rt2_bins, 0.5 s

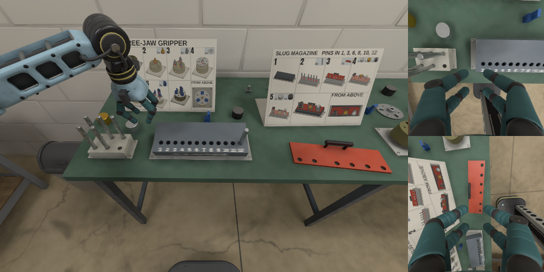R 459 -502 346, 8 -1 -100, -99 10 -9, 26, tips 19 -21 131, 19 21 131, -19 21 131, -19 -21 131. L 508 182 200, 10 -1 -100, -1 -100 1, 24, tips 18 20 131, 19 -20 131, -19 -20 131, -19 20 131. Base. Head 0 50. Camera 131 -1 554, 64 0 -77, 0 -100 0

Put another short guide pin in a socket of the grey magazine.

0 128 128 128 128 128 128 195 128 128 128 128 128 128 128 128 128 128 128 128 142 207 117 128 143 127 200 128 128 128 128 128 128 128 128 128 128 128 128 128 128 128 128 128
